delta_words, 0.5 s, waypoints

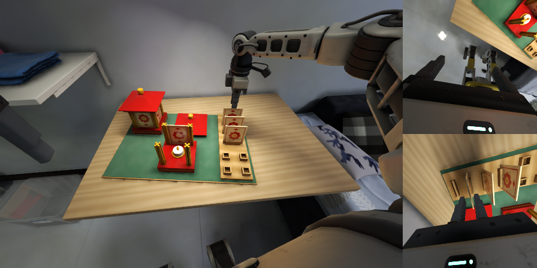R 131 331 495, 0 100 0, -5 0 -100, 20. L -257 146 91, 0 100 0, 94 0 33, 110. Base. Head -19 46. Camera 1235, 0 72 70, 100 0 0

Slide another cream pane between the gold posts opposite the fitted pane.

R right 1 down 46 tipaway 0 close 3 B500500500
